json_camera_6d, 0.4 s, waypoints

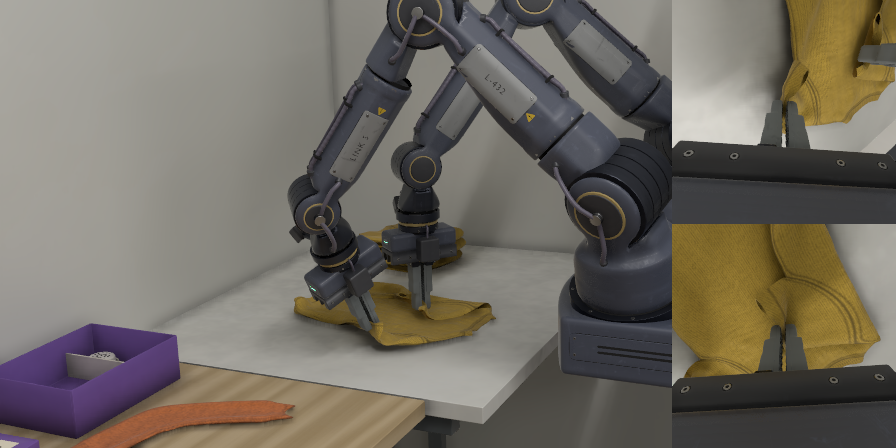R 137 125 1807, 5 97 24, 94 -13 32, 4. L 48 143 1686, 35 77 53, 78 -56 29, 4. Base. Camera 1362, -5 -97 -23
{"right": {"position": [0.137, 0.125, 1.807], "rotation": [-0.338, -0.205, 0.919, 0.940, -0.128, 0.317], "gripper": 0.004}, "left": {"position": [0.048, 0.143, 1.686], "rotation": [-0.524, -0.311, 0.793, 0.776, -0.558, 0.294], "gripper": 0.004}, "base": [0.000, 0.000, 0.000]}

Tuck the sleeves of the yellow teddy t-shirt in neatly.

{"right": {"position": [0.136, 0.132, 1.806], "rotation": [-0.346, -0.204, 0.916, 0.937, -0.131, 0.324], "gripper": 0.000}, "left": {"position": [0.048, 0.143, 1.686], "rotation": [-0.524, -0.311, 0.793, 0.776, -0.558, 0.294], "gripper": 0.005}, "base": [0.000, 0.000, 0.000]}
